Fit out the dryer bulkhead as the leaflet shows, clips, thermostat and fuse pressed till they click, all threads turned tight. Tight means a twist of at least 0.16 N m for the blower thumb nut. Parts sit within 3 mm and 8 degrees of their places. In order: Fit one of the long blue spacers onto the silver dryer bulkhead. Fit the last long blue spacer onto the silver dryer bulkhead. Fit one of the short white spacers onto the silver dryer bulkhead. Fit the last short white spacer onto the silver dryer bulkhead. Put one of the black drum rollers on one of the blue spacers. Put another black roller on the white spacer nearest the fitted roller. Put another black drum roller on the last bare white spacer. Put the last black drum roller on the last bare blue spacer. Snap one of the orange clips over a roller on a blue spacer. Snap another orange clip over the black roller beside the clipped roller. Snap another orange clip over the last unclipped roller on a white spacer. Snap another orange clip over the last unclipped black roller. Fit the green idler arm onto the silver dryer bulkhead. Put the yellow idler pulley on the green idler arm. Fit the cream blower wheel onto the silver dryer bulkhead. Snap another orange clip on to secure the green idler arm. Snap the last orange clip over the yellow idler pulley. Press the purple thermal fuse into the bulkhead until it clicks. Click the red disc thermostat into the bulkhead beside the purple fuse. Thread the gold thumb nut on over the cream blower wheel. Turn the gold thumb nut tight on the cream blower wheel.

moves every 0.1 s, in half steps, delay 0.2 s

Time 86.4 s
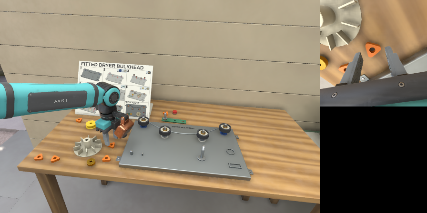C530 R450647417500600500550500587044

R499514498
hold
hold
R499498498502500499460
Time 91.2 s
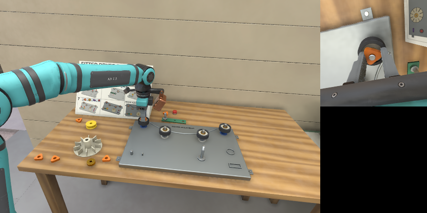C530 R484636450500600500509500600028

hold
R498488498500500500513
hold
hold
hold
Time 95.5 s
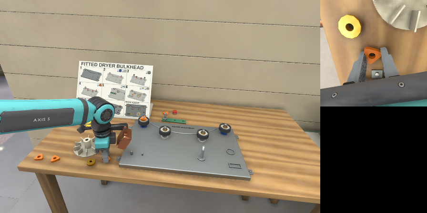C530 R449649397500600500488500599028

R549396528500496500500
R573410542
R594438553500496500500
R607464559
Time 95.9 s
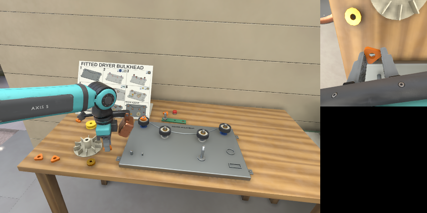C530 R454633400500600500487500599028

R612484562500496500500
R616494564
R614498564
R613498564500498500500
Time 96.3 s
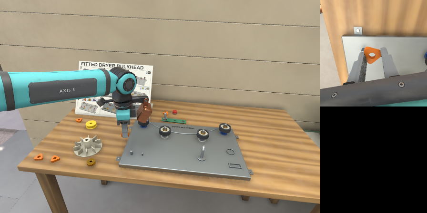C530 R473626411500600500485500599028

R613500565
R611502565500496498500
R600504557
R583504549502498498500
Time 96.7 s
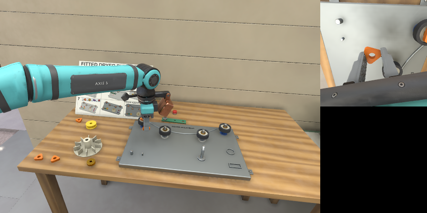C530 R494627422499600500483500599028

R559508533
R537510521
R516508511
hold
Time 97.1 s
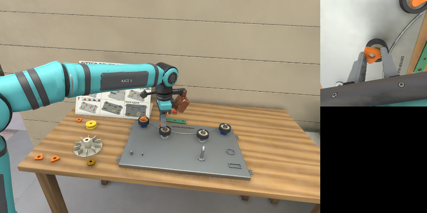C530 R508629431499600500482500598028

hold
hold
hold
hold
hold
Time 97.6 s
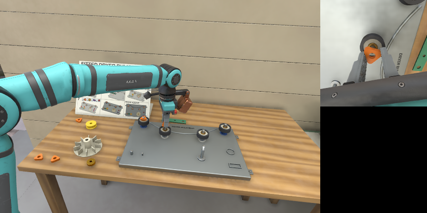C530 R510630432500600500482500598028

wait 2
R496502499500498500500
R496508501500500500500
R498512502500514500500
R498512500500530500500
R498510498500542500500
R498506498500542500500
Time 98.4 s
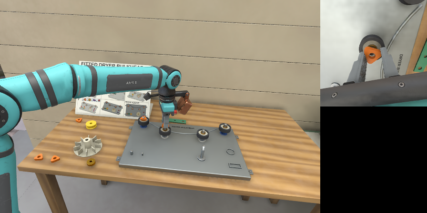C530 R510632432500600500493500600028

R498504500500530500500
hold
hold
hold
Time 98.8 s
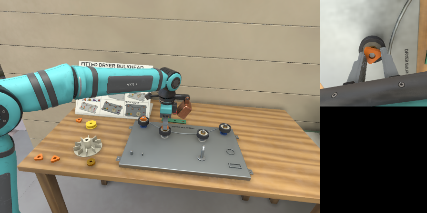C530 R510634432500600500509500600028

R498506500
R498516500
R498526500
R498528498
R498528500
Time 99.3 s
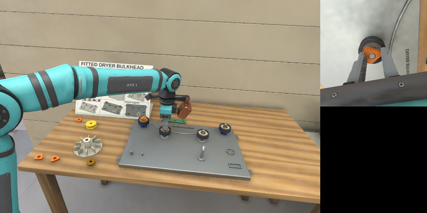C530 R510635432500600500509500600028

R498526500
R496510500
R496494500
R496492500
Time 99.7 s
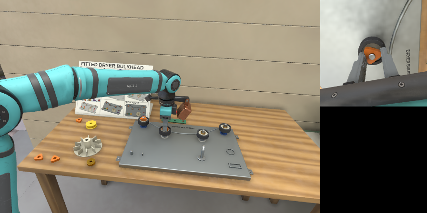C530 R510635432500600500509500600028

hold
hold
R496490500500500500513
hold
hold
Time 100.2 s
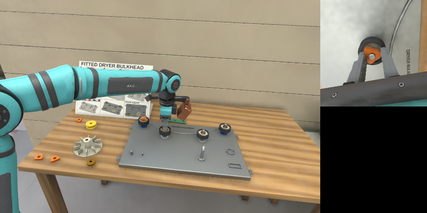C530 R510635432500600500509500600028

hold
hold
R498496498
R500496498
R498484498
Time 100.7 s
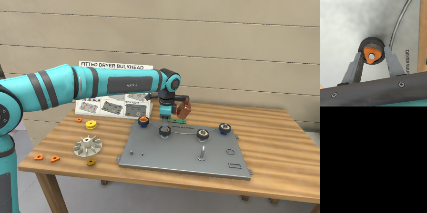C530 R510635432500600500509500600041

R494470501
R474472504500506500500
R457484514500514500503
R458500540500522500500
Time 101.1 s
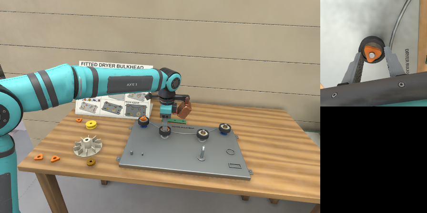C530 R509632432500600500509500600041

R477506569500526500500
R506510598500528500500
R525512611500530500500
R534512617500530500500
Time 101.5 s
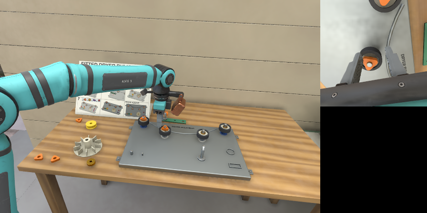C530 R504632440500600500522500597044

R537512616500530500500
R538510618502530499500
R536510615502530499500
R533510608502528499500
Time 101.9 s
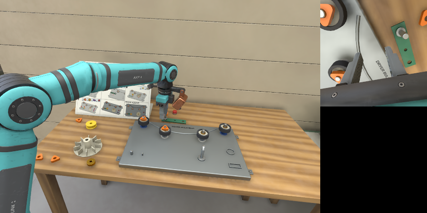C530 R510635461500600499540501592044

R524510598500524500500
R509510580502518499500
R491510565502514499500
R480508545502510499500
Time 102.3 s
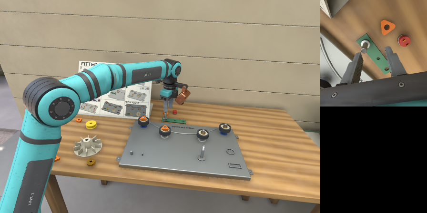C530 R516638480500600499555501584044

R480504531
R486500518
hold
hold
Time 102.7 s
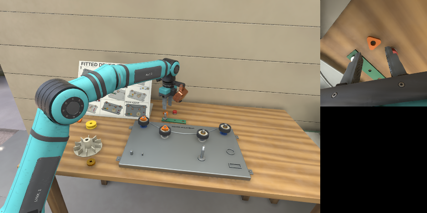C530 R513639488500600500559500580044

hold
R500520497
R500542497
R500556497
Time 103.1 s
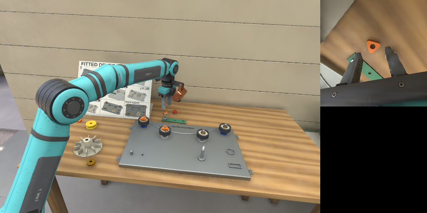C530 R513640489500600500559500581044

R499552498
R497534500
R497520500
hold
